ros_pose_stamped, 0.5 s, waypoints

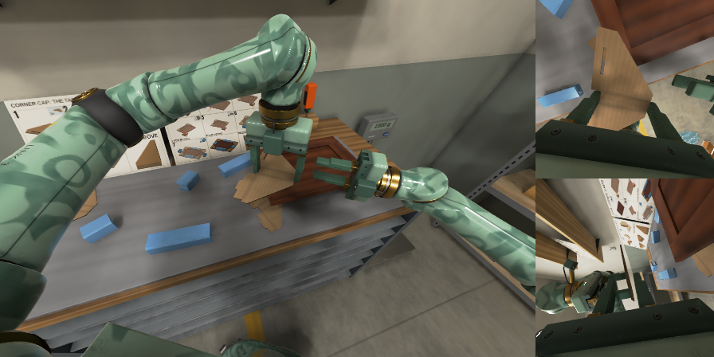R 486 -37 217, 10 99 0, -1 0 -100, 30. L 444 57 229, 0 0 -100, -10 -99 0, 82. Base. Head 12 45. Camera 158 17 495, 69 15 -71, 21 -98 0
right_pose: {position: {x: 0.4861, y: -0.0373, z: 0.2170}, orientation: {x: -0.705, y: 0.040, z: -0.032, w: 0.707}}
right_gripper: {position: 0.0303}
left_pose: {position: {x: 0.4440, y: 0.0574, z: 0.2287}, orientation: {x: -0.999, y: 0.050, z: 0.002, w: 0.001}}
left_gripper: {position: 0.0819}
base: {forward: 0.0000, left: 0.0000, turn_left: 0.000}
head: {pan: 0.209, tilt: 0.787}

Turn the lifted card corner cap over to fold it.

right_pose: {position: {x: 0.4892, y: -0.0157, z: 0.2175}, orientation: {x: -0.705, y: 0.038, z: -0.035, w: 0.708}}
right_gripper: {position: 0.0223}
left_pose: {position: {x: 0.4438, y: 0.0571, z: 0.2286}, orientation: {x: -0.999, y: 0.051, z: 0.001, w: -0.001}}
left_gripper: {position: 0.0768}
base: {forward: 0.0001, left: 0.0000, turn_left: 0.000}
head: {pan: 0.207, tilt: 0.787}
